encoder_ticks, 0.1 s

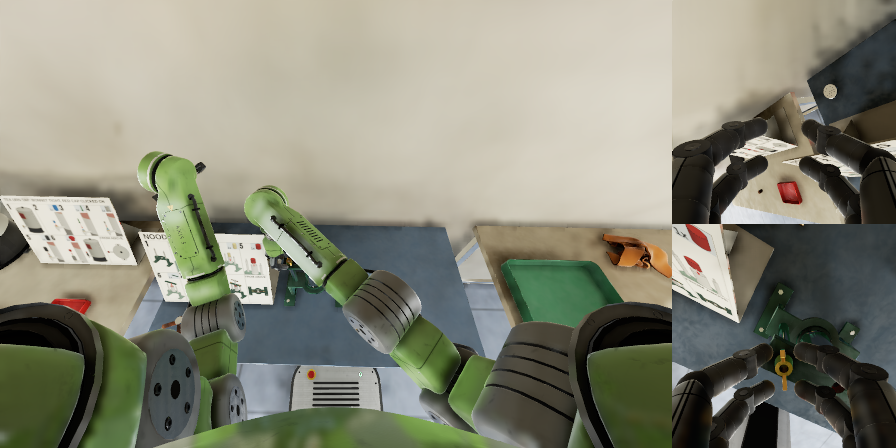R joints -46 3 90 5 41 -120 148, 418 148 265, 0 0 -100, 48 -88 0, 17, tips 18 -16 146, 18 16 146, -18 17 146, -18 -17 147. L joints 20 -9 64 79 16 -113 64, 551 463 409, 45 55 -71, -38 -60 -71, 28, tips 18 22 147, 18 -22 147, -18 -22 147, -18 22 147. Torso joints 812. Base. Head 0 54. Camera 106 2 888, 58 0 -81, 0 -100 0
1527,2077,3073,2102,2513,679,3734,17,18,-16,146,18,16,146,-18,17,146,-18,-17,147,2273,1944,2773,2947,2229,763,2774,28,18,22,147,18,-22,147,-18,-22,147,-18,22,147,812,0,0,2048,2047,2667

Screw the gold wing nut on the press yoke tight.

1540,2042,3106,2133,2542,665,3732,17,18,-17,146,18,17,146,-18,17,146,-18,-17,147,2272,1940,2788,2938,2229,761,2775,27,18,22,147,18,-22,147,-18,-22,147,-18,22,147,808,0,0,2048,2047,2667
